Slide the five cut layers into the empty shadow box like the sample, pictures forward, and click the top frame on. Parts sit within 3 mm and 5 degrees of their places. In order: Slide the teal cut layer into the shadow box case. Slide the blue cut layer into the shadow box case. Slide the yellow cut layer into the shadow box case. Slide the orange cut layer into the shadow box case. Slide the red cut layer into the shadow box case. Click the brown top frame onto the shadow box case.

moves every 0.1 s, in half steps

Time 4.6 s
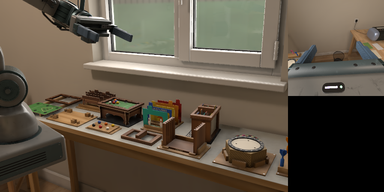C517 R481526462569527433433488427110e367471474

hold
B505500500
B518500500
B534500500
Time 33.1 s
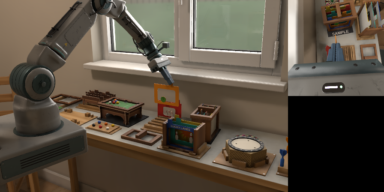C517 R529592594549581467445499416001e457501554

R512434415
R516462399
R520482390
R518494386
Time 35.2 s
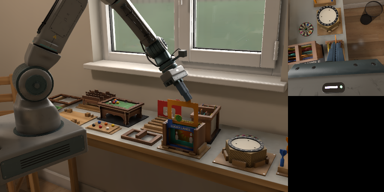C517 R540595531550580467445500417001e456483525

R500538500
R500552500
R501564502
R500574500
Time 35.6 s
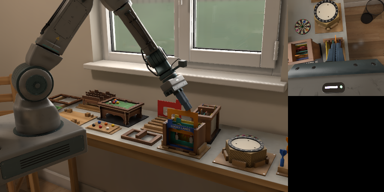C517 R540605531549580467445500417001e460488530

R500572500
R500558500
R501542502
R501522502
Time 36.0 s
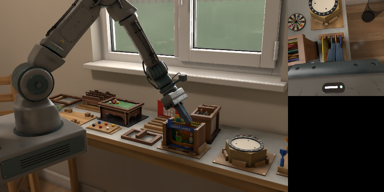C517 R540617531550580467445499417001e466495537

hold
hold
R500504500501500502521
hold
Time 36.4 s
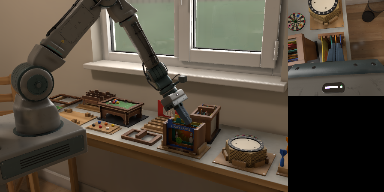C517 R540617531550580466445500417001e466496537

hold
R500500500
R499494502
R499474504
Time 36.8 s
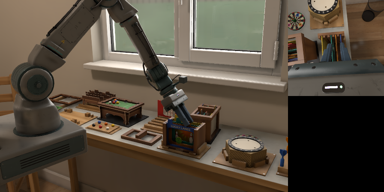C517 R540618531549581467445499417022e466496537

R499450511
R496448543501500498500
R493464581501500498503
R490484607503498497500
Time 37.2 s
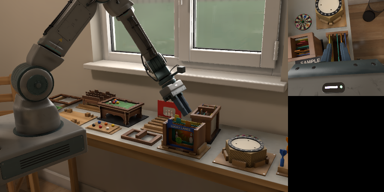C517 R539609539550580467445501417025e462492535

R491494611505500496503
R491500611507500494500
R492500613507500494500
R490500614507500494500
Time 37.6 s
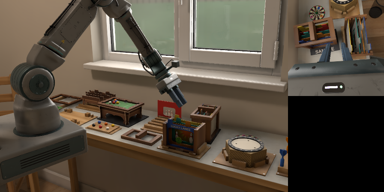C517 R537608562553580471445505417028e460495544

R491498609508500493500
R491500609
R491500609505500496503
R491504609
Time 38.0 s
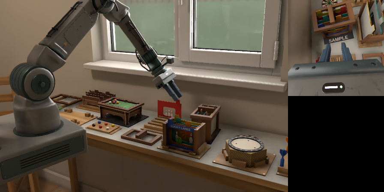C517 R535608585555579474445511417031e460501552

R491508603
R493514581
R496520556
R498514528
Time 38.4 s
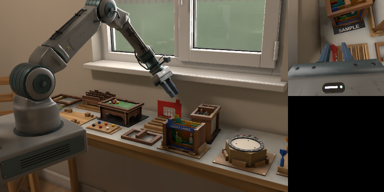C517 R533611602555579474445511417031e460510560

hold
hold
hold
hold
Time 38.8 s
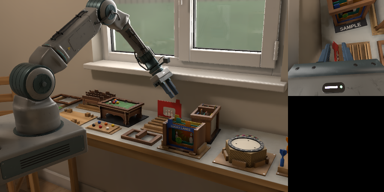C517 R533611603556579474445511417031e460511561

R510520499502498499500
R518538497
R520542496
R514530498
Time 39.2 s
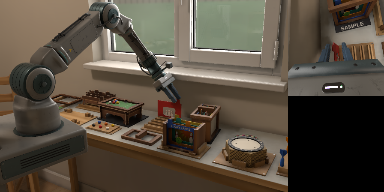C517 R536618603556579475446512417031e463515562

R506514500
hold
hold
R500500500500500500469
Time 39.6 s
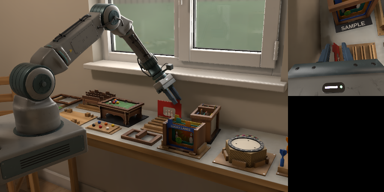C517 R537619603556579475446512417030e463516563

hold
hold
hold
R503494503
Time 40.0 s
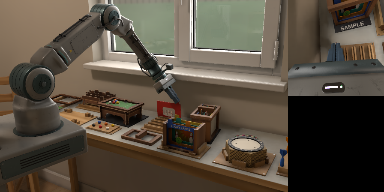C517 R537619602555579474446511417001e464517563

R501470502
R499440498
R490412486
R481400472
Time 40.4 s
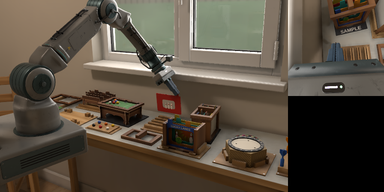C517 R536607600556579475446512417001e461510559

R479398458
R484402446
R495420426498500501500
R507440410496500501500
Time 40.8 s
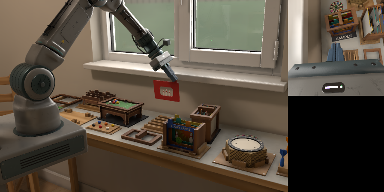C517 R533589588556579475446512416001e455494548

R519466396495502504500
R526484392493502506500
R530496389492502507500
R532500390491500505500
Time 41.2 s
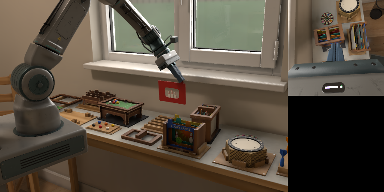C517 R538585569553580472445507417001e454487537

R532500390491500505500
R532500390493500504500
R532502390495500504500
R530504395495500504500
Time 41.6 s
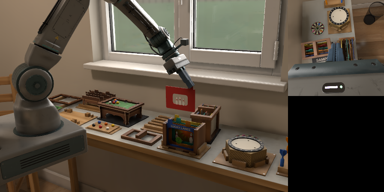C517 R545586544551580467445501416001e456485528

R523512416
R518518440
R508514471
R503504491
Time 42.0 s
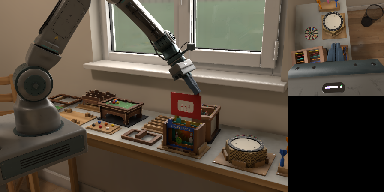C517 R548588534550580467445499416001e458484524

hold
hold
R501516502
R501532502
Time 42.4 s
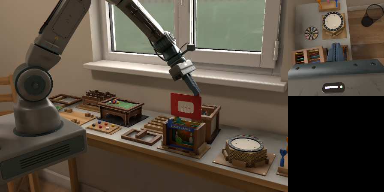C517 R548590534550580467445500416001e459485524

R500538500
R500534500
R500532500
R500538500
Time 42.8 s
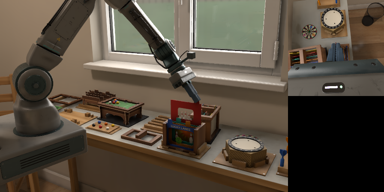C517 R549597534550580466445499416001e462488527

R500552500
R501566502
R501572502
R501572502
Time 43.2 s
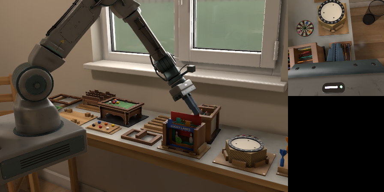C517 R549609534550580466445499417001e467494532

R501558502
R500542500
R500520500
R500508500
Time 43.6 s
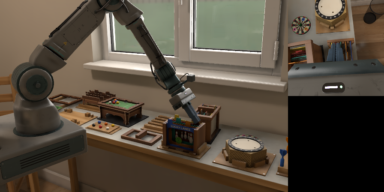C517 R548617534550579466445499417001e470499537

hold
hold
R501504502502500499521
hold
R502502499500500500500
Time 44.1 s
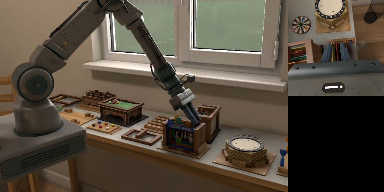C517 R549618534550580467445500417022e470500537

hold
R498484501
R491456505
R468442518500500500504
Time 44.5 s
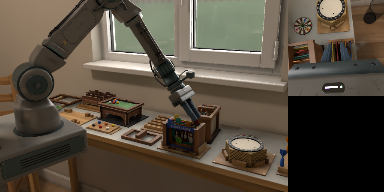C517 R547612535550580466445500417022e468497535

R434456536
R406480555501500502519
R395494562503500503500
R395500560504500505523
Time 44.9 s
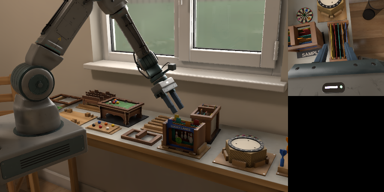C517 R529608545550581468445500417059e458489537

R395502560504500507500
R395504560504500507516
R395506560504500507500
R397512560504500507500
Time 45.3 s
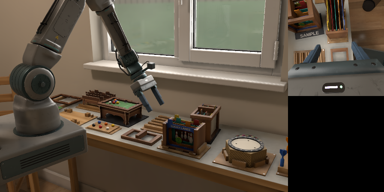C517 R507609557546584470445500416084e449486540

R399526559
R409548552501500504500
R425574543
R450584529501500502503
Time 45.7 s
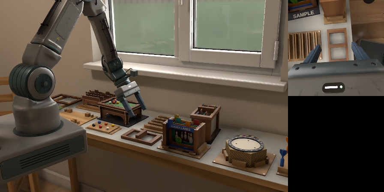C517 R490620567545585471445500416084e444489550

R473578516501500502500
R489554505
R496526501
hold
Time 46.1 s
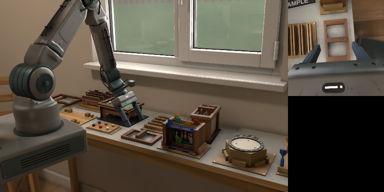C517 R488629568544585471445500416087e446497559

hold
hold
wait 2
R512516492
R522532483
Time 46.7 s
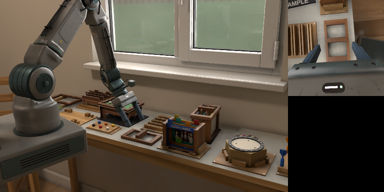C517 R488630568544585471445500416087e446497559

R529546479
R525546480
R519540486
R512528492
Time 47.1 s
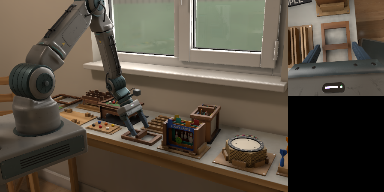C517 R494639564544585471445500416087e450504563

R507516496
R505510496
hold
hold
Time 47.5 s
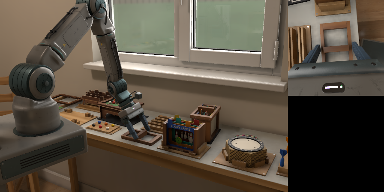C517 R495641563544585471445500416087e451507565

hold
R500502500500500500463
hold
hold
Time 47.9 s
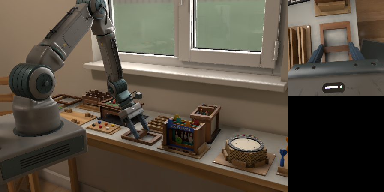C517 R495641563544585471445499416068e451507564

hold
R500486500
R500462500
R502430499
R503406497
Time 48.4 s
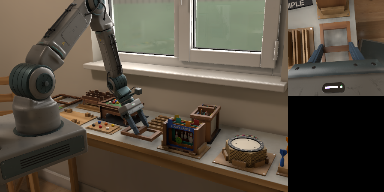C517 R495634563544585471445500416068e450501560

R510396493
R521394486
R536404475
R556418465
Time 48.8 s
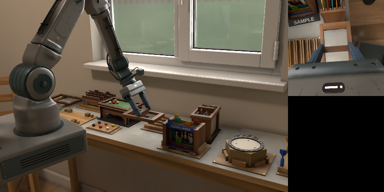C517 R499614561544585471445500416068e446487544

R572442456
R585468448
R590486444
R593496441
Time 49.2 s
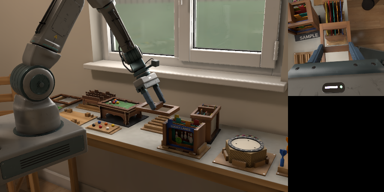C517 R515606551543585471445499416068e450484535

R593500441
R590504444
R580506451499500498500
R560514462
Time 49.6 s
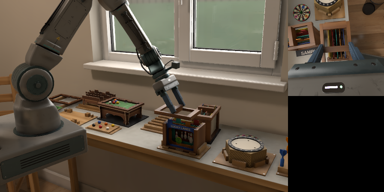C517 R533606540543585471445499416068e459487531

R535514477
R514508492
R504500499
hold
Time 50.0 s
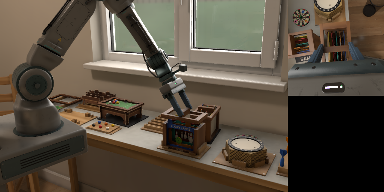C517 R538608537544585471445500416068e462489530

hold
R498510501
R498520499
R499526498502500501500
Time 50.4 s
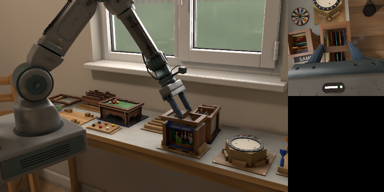C517 R537611537544585471445500416068e463490531

R499526498
R499524498
R500522500
R501518502
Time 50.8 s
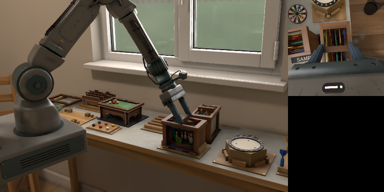C517 R537616537543586472445500416068e465493533

R502516499
R503520497
R505526496500500500500
R505528496
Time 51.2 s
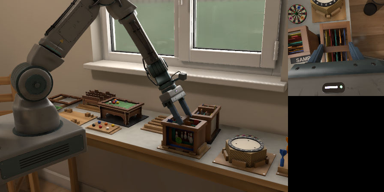C517 R537616537544585471445500416068e466494534

hold
hold
R502516499
R500504500
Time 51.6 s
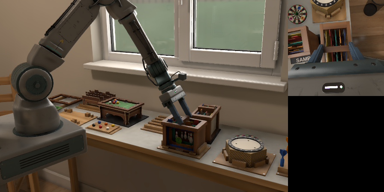C517 R537616537544585471445500416068e465494535

R500498500
R500494500
R500492500
hold
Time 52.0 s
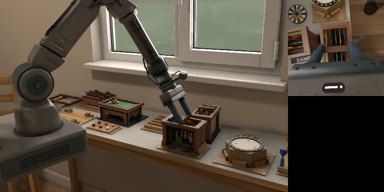C517 R537615536543585471445500417068e465493533

hold
hold
R500504500
R500508500
R500508500
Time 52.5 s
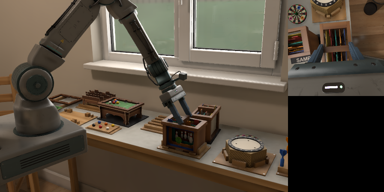C517 R537616537544585471445500417068e465494534

R500504500500500500518
R500504500
hold
hold
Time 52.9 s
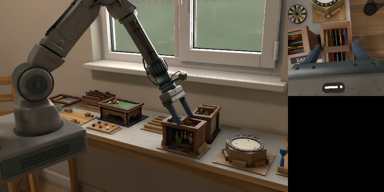C517 R537616537544585471445500417086e465494534

R498500499
R488476503
R478446509500500500506
R455420511
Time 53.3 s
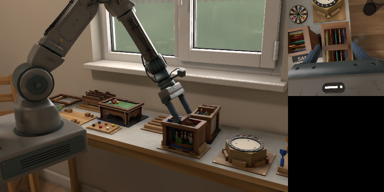C517 R535611538544585471445500417090e462490532

R435414507500500500516
R418418497
R412428491501500502504
R423444487
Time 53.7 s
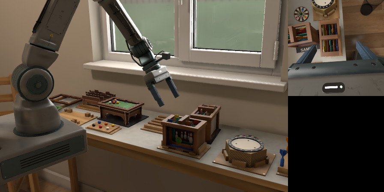C517 R520595537544585471445500416110e446478524

R441458490
R467478495
hold
hold
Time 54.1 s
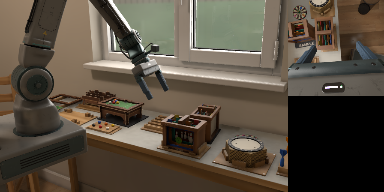C517 R512589536544585471445500416110e438474520

hold
hold
hold
hold
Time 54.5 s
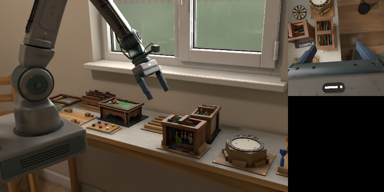C517 R512589536543585471445500416110e438474520

hold
hold
hold
hold
